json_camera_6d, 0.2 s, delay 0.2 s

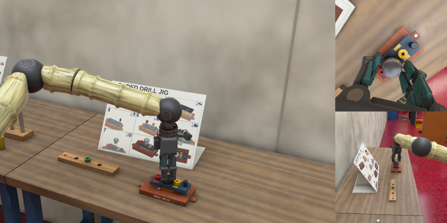R 0 207 1440, -2 91 41, 10 41 -90, 54. Base. Camera 875, 2 -91 -41
{"arm": {"position": [0.000, 0.207, 1.440], "rotation": [0.995, -0.023, 0.096, 0.097, 0.415, -0.905], "gripper": 0.054}, "base": [0.000, 0.000, 0.000]}

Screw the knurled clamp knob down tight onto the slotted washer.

{"arm": {"position": [0.000, 0.158, 1.418], "rotation": [0.995, -0.022, 0.097, 0.097, 0.414, -0.905], "gripper": 0.094}, "base": [0.000, 0.000, 0.000]}
